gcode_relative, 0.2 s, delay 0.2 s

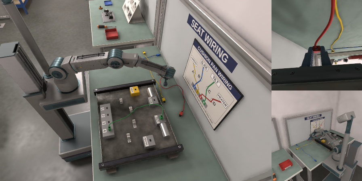R 769 -44 55, 15 75 -65, -98 20 0, 18. Base. Camera 324 -874 918, 17 62 -77, 96 -27 0

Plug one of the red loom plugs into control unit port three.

G91 G1 X-25.4 Y-45.3 Z10.6 A-0.4 B-3.1 C2.9 S0.2
